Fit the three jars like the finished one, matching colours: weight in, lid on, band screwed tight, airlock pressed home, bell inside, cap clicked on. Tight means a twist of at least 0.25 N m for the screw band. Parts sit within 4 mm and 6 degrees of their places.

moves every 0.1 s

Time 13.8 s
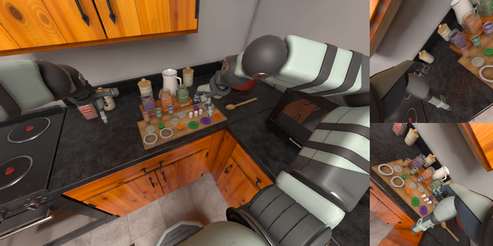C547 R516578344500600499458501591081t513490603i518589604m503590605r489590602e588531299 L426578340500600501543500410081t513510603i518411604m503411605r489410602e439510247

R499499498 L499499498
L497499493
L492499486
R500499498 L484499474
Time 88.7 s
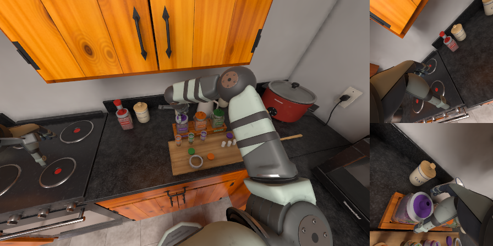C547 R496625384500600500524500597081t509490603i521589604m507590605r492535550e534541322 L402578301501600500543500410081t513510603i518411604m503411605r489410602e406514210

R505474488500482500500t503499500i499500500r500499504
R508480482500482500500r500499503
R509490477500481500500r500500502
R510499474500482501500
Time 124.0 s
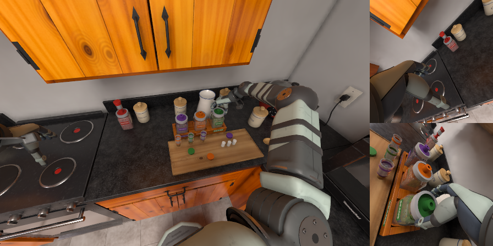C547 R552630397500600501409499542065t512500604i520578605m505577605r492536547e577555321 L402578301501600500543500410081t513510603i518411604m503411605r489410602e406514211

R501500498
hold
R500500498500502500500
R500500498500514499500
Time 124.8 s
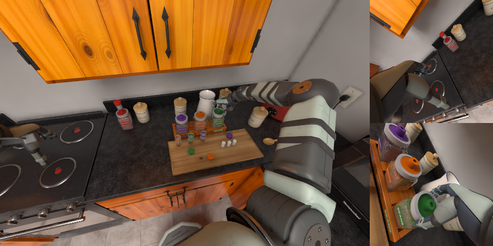C547 R552630397499600500442499582065t511500604i520578605m506578605r492537547e580546316 L402578301501600501543500410081t513510603i518411604m503411605r489410602e406514211

R500500498499545499500
R500500497500545499500
R500501497500545500500
R500501497499545500500
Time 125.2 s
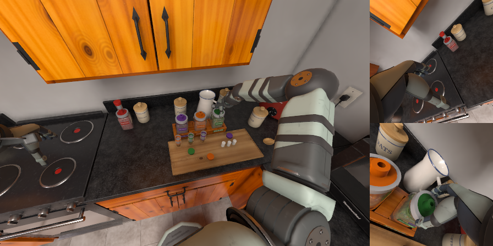C547 R552630396500600501508499600065t512500605i520578605m506578605r492537547e572541317 L402578301501600500543500410081t513510603i518411604m503411605r489410602e406514211

R500500497499545500500t503520500i498488501
R500501498499545500500
R500501498499544500500
R500501497499540500500
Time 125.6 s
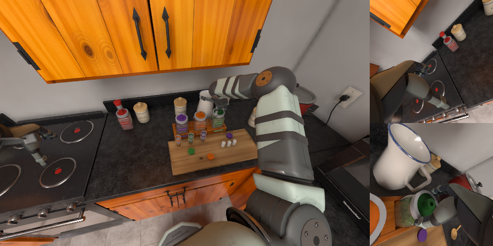C547 R553630396500600501569499573065t513500605i520578605m506578605r492537547e554544324 L402578301501600501543500410081t513510603i518411604m503411605r489410602e406514211

R501501498499533500500t500516501i498491501m500493500
R500500498499519500500t500505500i499497500m500497500
Rt499500500i500501500m500501500
Rt500499500
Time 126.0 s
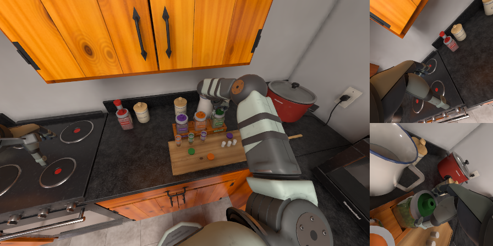C547 R553630396501600500588499548068t513499604i520579605m506579605r492537547e544549327 L402578301501600500543500410081t513510603i518411604m503411605r489410602e406514210

R501500498t500499500
R501500498500500501500t500499500i500501500m500501500
R500500499500497501500t500497500i500503500m500503500
R499499499500484500500t500493499i500507500m500507500r500499502
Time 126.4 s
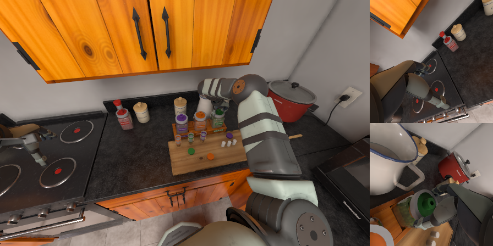C547 R552631396500600500587500549071t513497604i520581605m506580605r492537547e545549327 L402578301501600501543500410081t513510603i518411604m503411605r489410602e406514211

R499498499500470500500t500492499i500507499m500509500r500498505
R500498498501458500500i500505499r500498505e544482488
R501499498501451501500r500498506
R501499499500449501500
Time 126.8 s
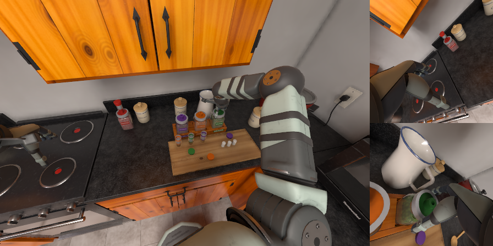C547 R552631395500600500553500585081t513489603i520587605m506589605r492535551e563541321 L402578301501600500543500410081t513510603i518411604m503411605r489410602e406514210

R500499500500448500500i500503499m499501500
R500499500501448500500r500500502
R499499500501447501500t500502501i500501500m500497501
R498498501501447501500t500505502m501496500
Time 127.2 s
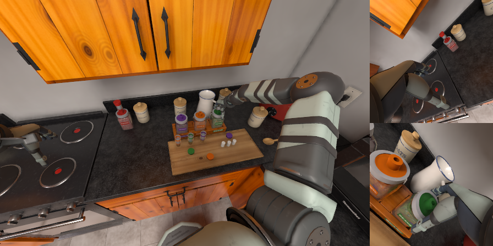C547 R552631396500600500467500595081t513489603i520589604m505589605r492534555e578543316 L402578301501600501543500410081t513510603i518411604m503411605r489410602e405514211

R501499500501449500500i500499500
R501498499501455500500t500505501
R500499499500463500500t499506500i500501500m500496500
R500499498500479500500m500496500
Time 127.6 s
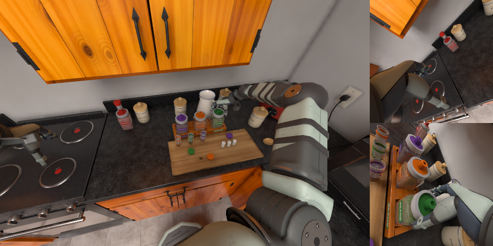C547 R552631396500600500418500557078t513495605i520588605m505583605r492534556e578552320 L402578301501600500543500410081t513510603i518411604m503411605r489410602e405514211

Rt500504500m500496500
Rt500504500m500501500
R499498497500500500500t500505500m500501500
hold
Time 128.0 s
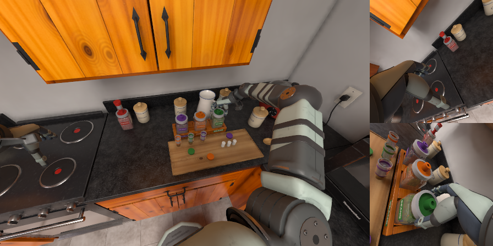C547 R552631396500600500412500547073t512500605i520589604m505583605r492534556e577554320 L402578301501600500543500410081t513510603i518411604m503411605r489410602e406514211

R499499499500503500500i500496502m500496500r500500499
R498499499500516500500t501511501i499492503m500491500r500500498
R498499498500530500500t501519500i499488503m500488500r500500497
R498499497500542500500t502521500e506480488
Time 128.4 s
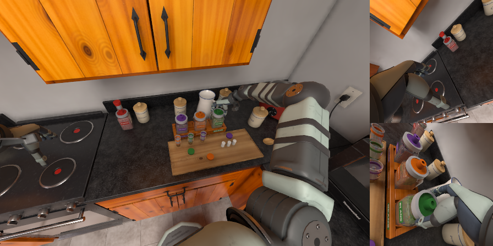C547 R552631396500600500425500567068t512501605i519583606m505581605r492534554e579549318 L402578301501600500543500410081t513510603i518411604m503411605r489410602e405514211

R499499497500549500500t502523499m500489499r500500498
R499500497500551499500r500500498
R498500498499552499500i500493501m499488499r500500498
R498500498499552500500t503521499r500500498
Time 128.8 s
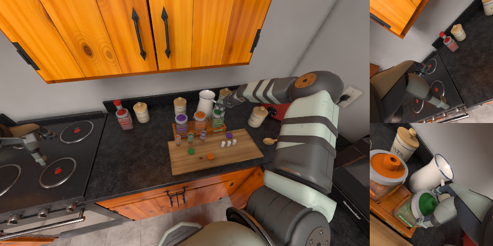C547 R552631396500600500492500600067t512502605i519583606m505581605r492534551e574541317 L402578301501600500543500410081t513510603i518411604m503411605r489410602e405514211

R499500498500552500500
R499500498500553499500r500500498
R499500499500552499500
R500500499500547500500
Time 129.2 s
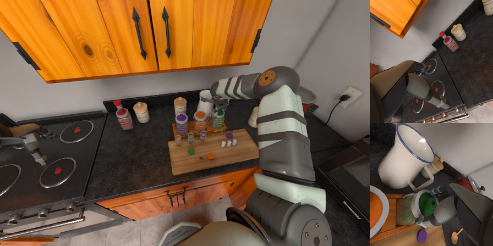C547 R552631396500600500565500576067t513502605i520582606m505581605r492534549e555543324 L402578301501600500543500410081t513510603i518411604m503411605r489410602e406514211

R500500498500538500500t501516500i500495501m500491500r500501499
R500499498500522500500t500505500i500498500m500497500r500501500
Rt500499500i500501500m500501500r500500501
R501499498500501500500
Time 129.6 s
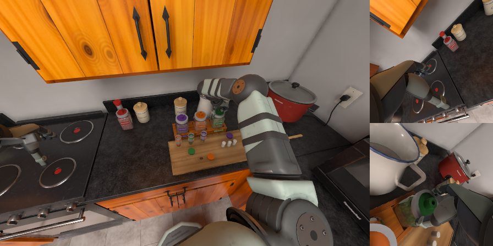C547 R552631395500600500588500548069t513501605i520583606m505582605r492535549e544549326 L402578301501600500543500410081t513510603i518411604m503411605r489410602e406514210

Rt500499500i500501500m500501500
Rm500501500
R500500499500497500500t500498500i500502499m500503500
R500500499500484500500t500492499i500504499m500506500r500500502
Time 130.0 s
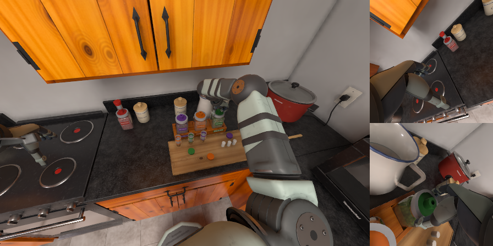C547 R552631396500600500587500549071t513500604i520584606m505583605r492534550e544549327 L402578301501600501543500410081t513510603i518411604m503411605r489410602e406514211

R501499499500470500500t500490499i500505499m500507500r500500503e533484492
R502498498500458500500i500503499r500500504
R501499498500451501500r500500504
R501499498501449501500
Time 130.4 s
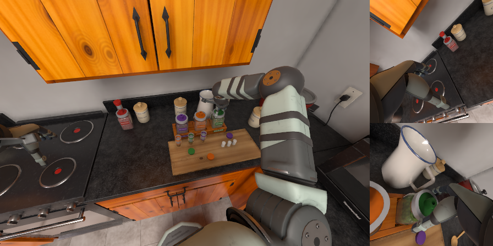C547 R552631395500600499545500590081t513490603i520587605m505590605r492534554e563541321 L402578301501600501543500410081t513510603i518411604m503411605r489410602e406514211

R500499499501448500500
R499499500500448500500i500503499
R499499500500447500500t500502501i500501500m500498500
R498499500501447501500t500505501m501497499
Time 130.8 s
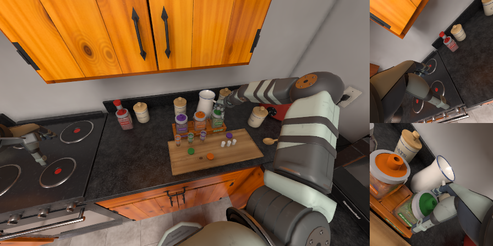C547 R552631396500600500468500595081t513490603i519588605m505589605r492534555e578543316 L402578301501600501543500410081t513510603i518411604m503411605r489410602e405514211

R500500500501449500500
R501498500501454500500t500505501m501495500
R501498499500463500500m500494501
R500499498500479500500m500494500
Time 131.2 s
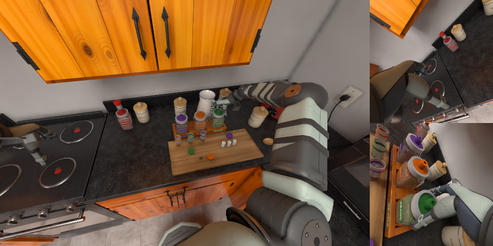C547 R552631396500600500418500558079t513494604i519588605m505584605r492534555e578552320 L402578301501600500543500410081t513510603i518411604m503411605r489410602e406514211

R499499497500493501500m500495500
Rm500501500
R499498497500500500500t500501501i500497501m500498500
Rt500510502i500493502m500494500r500500498
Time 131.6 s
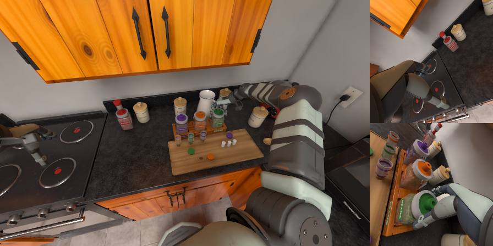C547 R552631396500600500412500547076t513496605i519587605m505582605r492534555e578554320 L402578301501600500543500410081t513510603i518411604m503411605r489410602e406514211

Rt500519503i500488503m500488500
R500499499500503500500t501524501i500488502m500486499r500500497
R499500498500516500500t500522502
R499500498500530500500t500522501i499490501m500485498r500500498
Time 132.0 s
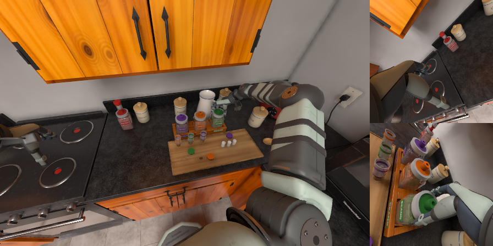C547 R552631396500600500417500556067t513500606i520581607m505580605r492534552e578551319 L402578301501600500543500410081t513510603i518411604m503411605r489410602e406514211

R499500498500542500500t500522501r500500498e507481488
R499500498500549500500i499492501r500500498
R500500498499551499500
R500500498499551499500m500485499r500500498
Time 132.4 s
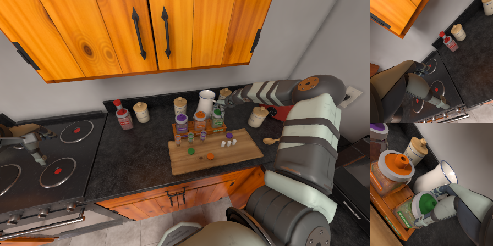C547 R552631396500600500473500596067t512500606i520580607m505580605r492534550e578543316 L402578301501600500543500410081t513510603i518411604m503411605r489410602e406514211

R500500498500552499500
R500501497500553500500
R500501497500553500500r500501498
R501501498499551500500
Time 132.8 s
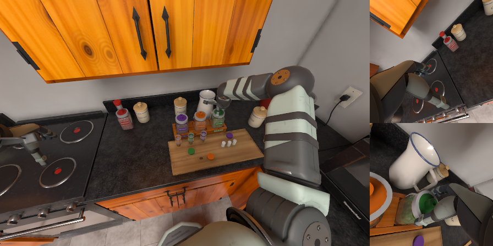C547 R552631396500600501549500587067t513501606i520581606m505580605r492534549e561542322 L402578301501600500543500410081t513510603i518411604m503411605r489410602e406514211

R501501498499546500500
R501501497499538500500t500516501i499494501m500488499
R501500497499522500500t500505501i500498501m500496500
R501499497500508500500t499500500i500501500m500501500r500500501
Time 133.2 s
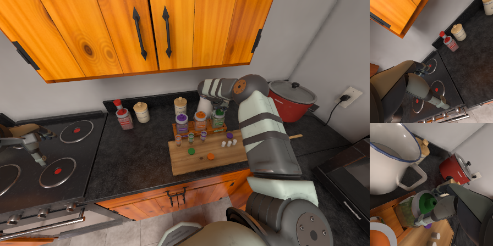C547 R552631396500600500587500549068t514500606i520582606m505581605r492535547e545550327 L402578301501600500543500410081t513510603i518411604m503411605r489410602e406514210

Rt499499500
R501500497
Rt499500500i499500500m500501500
R500501498499497500500t499499500i499502500m500503500
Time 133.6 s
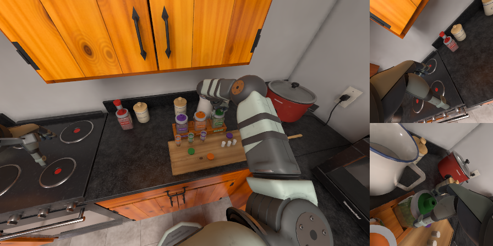C547 R552631396501600501588499547072t514497606i521583606m505582605r492535548e544550327 L402578301501600501543500410081t513510603i518411604m503411605r489410602e406514210

R500500498499484500500m500504500
R501499499500469501500t500499500i499501500
R501498499501457501500e547481487
R501499498501450501500
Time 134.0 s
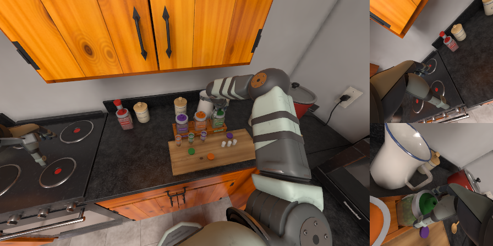C547 R552631395501600500561500580076t513497605i520586605m505585605r492535548e558543323 L402578301501600500543500410081t513510603i518411604m503411605r489410602e406514210

R501499499500449501500
R500499499500448500500
R499499500501447500500
R498499499501448500500t499498499i500502499m500498500r500499507
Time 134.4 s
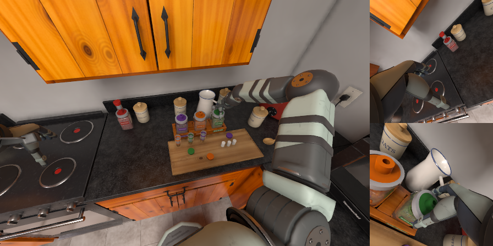C547 R552632396500600500487500599076t513496605i520585606m505585605r492535548e576542316 L402578301501600500543500410081t513510603i518411604m503411605r489410602e405514211

R500499499501448500500t499502499m500495500
R501499500500448500500m500495500
R501498500500454500500t500503499m500495500
R500499499500463500500t500504500m500495500
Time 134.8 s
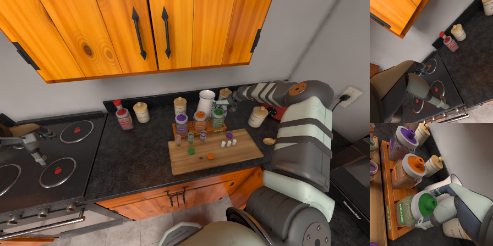C547 R552631396500600500422500563072t513498604i519585606m505581605r492534555e578550319 L402578301501600500543500410081t513510603i518411604m503411605r489410602e405514211

R499499498500479501500t500501500i501502499m500499500
R499499497500493501500t500511501i500497501m500495500r500500499
Rt500521501i500492502m500491500r500500497
Rt501528499i500489502m500486499
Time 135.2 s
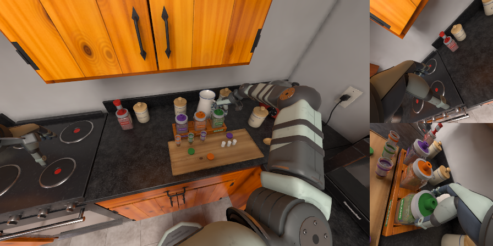C547 R552631396500600500411500546068t512501605i519583606m505580605r492534554e577554320 L402578301501600500543500410081t513510603i518411604m503411605r489410602e406514210

R499499497500503500500
R499499498500512500500t502526498i499489502m501485499r500500498
R499499498500523500500t503526498r500500498
R499499497500532500500r500500498
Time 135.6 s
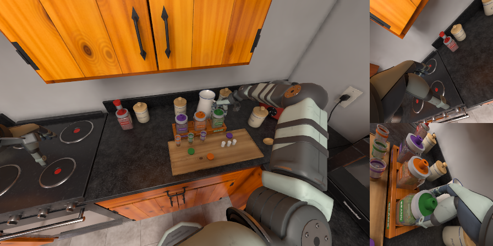C547 R552632396500600500422500562066t511502605i520582607m505580605r492534551e579550318 L402578301501600500543500410081t513510603i518411604m503411605r489410602e406514211

R498500497500537500500r500500498e505485491
R498500497500539499500
R499500497500540499500t505526498r500500498
R499500498500540500500
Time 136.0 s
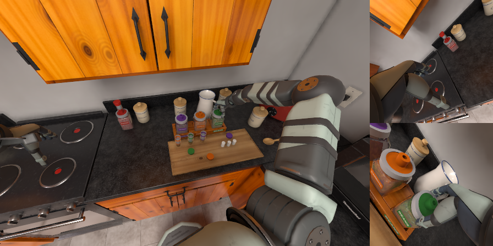C547 R552632396500600500469500595066t511502605i520582606m505580605r492534549e578544316 L402578301500600500543500410081t513510603i518411604m503411605r489410602e405514211

R499500498499540500500
R498500498499540500500m500485499r500501499
R498500498500540500500
R498500498500540500500
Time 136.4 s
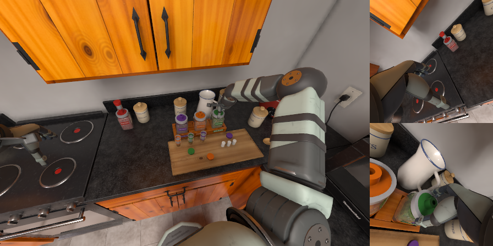C547 R552632396500600500528500596066t513502605i520582606m505580605r492535548e567541320 L402578301501600500543500410081t513510603i518411604m503411605r489410602e406514211

R499500498499539500500
R499500498499536500500t501526498r500501499
R499500498500530500500
R499500498500517500500t507525498
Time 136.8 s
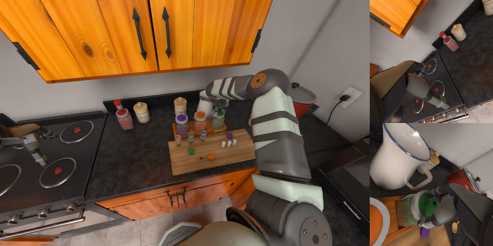C547 R552632395500600501572500569065t505503604i521582607m507580605r492536547e553545325 L402578301501600500543500410081t513510603i518411604m503411605r489410602e406514211

R500500497499506500500t513525499m498484499
Rt517525499i496490502
Rt518525498m497483498
R500500498500502500500t514519500i497492501m498487499
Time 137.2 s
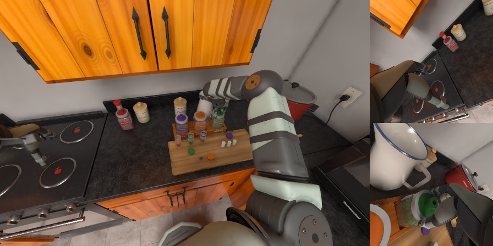C547 R552632395500600500575500567066t506503604i522583606m507580605r492536547e551546325 L402578301501600500543500410081t513510603i518411604m503411605r489410602e406514210

Rt504506501i499497501m499496500
R500499498t498500500i500499500m500501500
R499499499i501500500
R499499499t497500500i500501500m501502500
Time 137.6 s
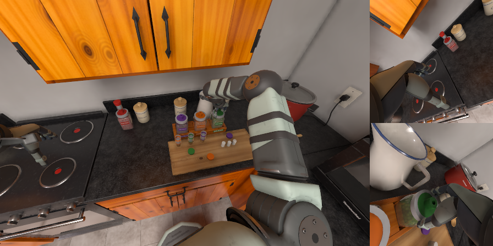C547 R552632395500600500575500566069t505501604i522583606m507581605r492536547e551546325 L402578301501600500543500410081t513510603i518411604m503411605r489410602e406514211

hold
R500497498t499498500m501504500
R500491498t502491499i499501499m500507500r500499502
R499484498t508497500i498503499m498498500r500498509
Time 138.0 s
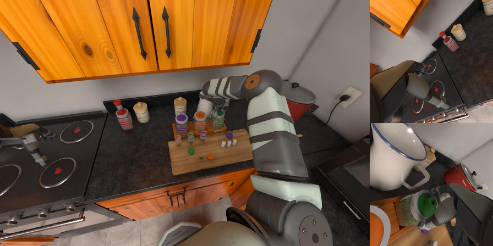C547 R552631395500600500576500565072t504500604i522585606m507584605r492536547e551545325 L402578301501600500543500410081t513510603i518411604m503411605r489410602e406514211

R496476493t508504500m498492500
R492472488500498500500t506511501m498489500e504484492
R490478486500492500500t502512500m499489500
R490487485500486500500t501505500m500494500
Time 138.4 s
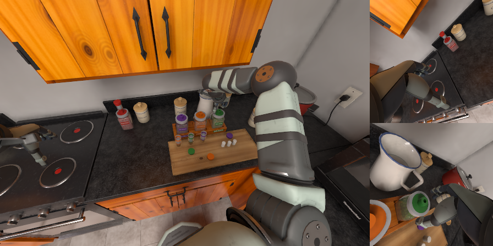C547 R549620392500600500572500569065t512504605i520588605m505576605r492534556e554538321 L402578301501600500543500410081t513510603i518411604m503411605r489410602e406514211

R490493485500483500500t501504500m500495500
R490495486500482500500i500498501m500499500
R489496485500482500500t501511499i500493502m500495499r500500499
R489496485500482500500t500501500i500498501m500499500r499500500
